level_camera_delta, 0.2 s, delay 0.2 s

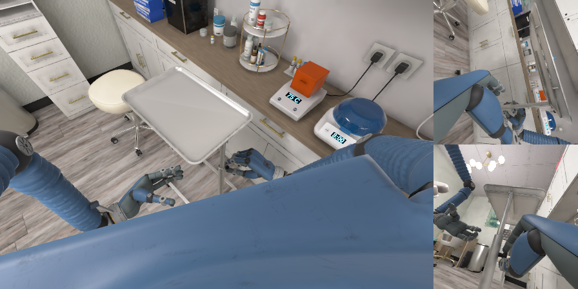R 59 862 452, -86 46 20, -37 -85 36, 8, tips 26 49 197, 30 95 198, 11 70 106, -18 66 94. L -180 760 313, 99 -12 8, 3 -38 -93, 154, tips 26 17 196, 37 -167 199, 7 -168 200, -22 -169 194. Head -16 56. Camera 1470, 0 83 56, 100 0 0

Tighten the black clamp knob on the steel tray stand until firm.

R498497503470499469492t504529491i503479492m500502495r500502496 L500500500500500500500
